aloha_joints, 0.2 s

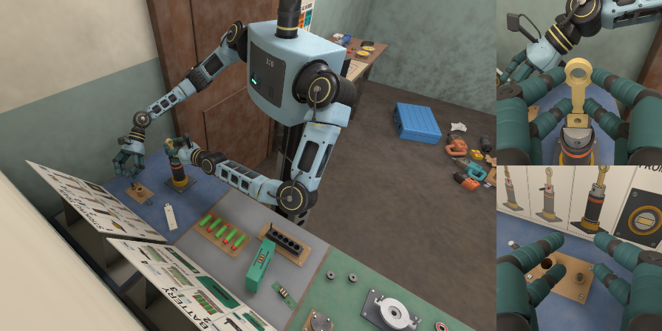R joints 30 37 -42 70 -92 35 -142, 609 -194 961, 55 56 -61, 71 -70 -1, 28, tips 19 -22 131, 19 22 131, -19 23 131, -19 -22 131. L joints 27 24 -72 99 -165 6 -71, 421 -145 1061, 41 -89 -18, -91 -42 1, 21, tips 18 17 130, 19 -19 131, -19 -13 131, -19 11 130. Torso joints 886. Base. Camera 537 637 1675, -36 -63 -69, -88 48 2
[0.470, 0.423, -1.249, 1.729, -2.878, 0.109, -1.241, 0.18, 0.018, 0.017, 0.130, 0.019, -0.019, 0.131, -0.019, -0.013, 0.131, -0.019, 0.011, 0.130, 0.516, 0.652, -0.741, 1.225, -1.610, 0.609, -2.478, 0.25, 0.019, -0.022, 0.131, 0.019, 0.022, 0.131, -0.019, 0.023, 0.131, -0.019, -0.022, 0.131, 0.886, 0.000, 0.000, 0.000]

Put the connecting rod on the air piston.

[0.382, 0.413, -1.204, 1.656, -2.893, -0.099, -1.301, 0.05, 0.018, 0.002, 0.124, 0.019, 0.006, 0.119, -0.019, 0.011, 0.118, -0.019, -0.013, 0.117, 0.516, 0.651, -0.741, 1.224, -1.610, 0.609, -2.478, 0.24, 0.019, -0.022, 0.131, 0.019, 0.022, 0.131, -0.019, 0.023, 0.131, -0.019, -0.023, 0.131, 0.886, 0.000, 0.000, 0.000]
